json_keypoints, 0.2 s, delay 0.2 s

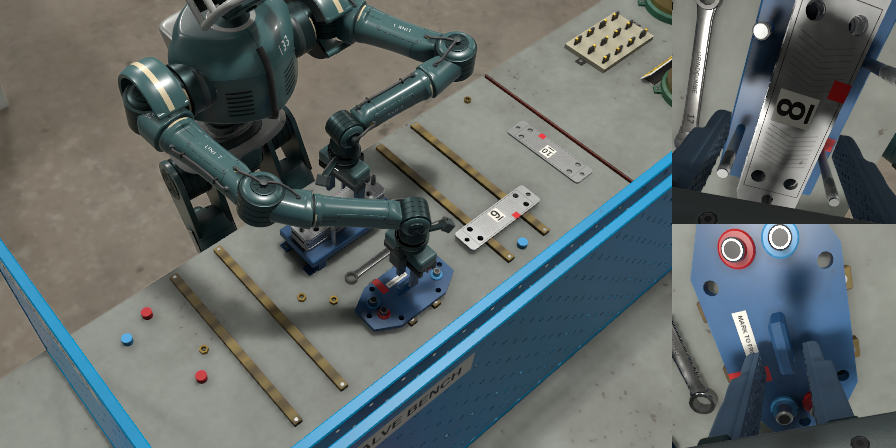R 542 47 894, 0 0 -100, 100 -1 0, 29. L 324 54 959, 0 0 -100, -100 -8 0, 76. Base. Camera 1197 -698 2364, -47 39 -80, 64 77 0
{"right": {"points": [542.0, 46.7, 1014.0, 518.0, 46.8, 893.9, 567.0, 46.3, 894.1]}, "left": {"points": [323.8, 53.5, 1079.3, 276.6, 49.8, 959.1, 371.9, 57.8, 959.5]}, "base": [0.0, 0.0, 0.000]}

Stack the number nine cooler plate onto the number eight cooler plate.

{"right": {"points": [542.2, 47.0, 1013.6, 518.0, 47.0, 893.6, 567.0, 46.6, 893.7]}, "left": {"points": [377.4, 113.1, 1112.2, 333.2, 95.4, 992.1, 421.8, 131.5, 992.3]}}
